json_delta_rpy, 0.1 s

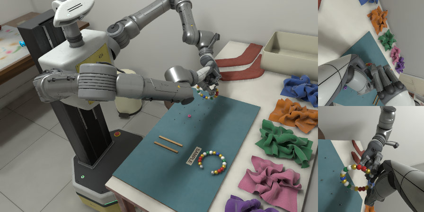R 650 133 120, 60 25 -76, -2 95 30, 9, tips 17 33 122, 18 69 124, 7 47 79, -11 43 70. L 604 138 138, 1 -100 -7, -58 -6 81, 1, tips 17 -39 134, 17 -63 135, 7 -49 68, -11 -47 60. Camera 888 -717 786, -41 64 -65, 89 45 -11

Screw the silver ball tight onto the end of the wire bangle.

{"right": {"position": {"x": 0.0, "y": 0.1, "z": 0.0}, "ring": {"ring_x": 0.0, "ring_y": 0.0, "ring_z": 1.1}}, "left": {"position": {"x": 0.0, "y": 0.1, "z": 0.0}, "grip": 0.00}}
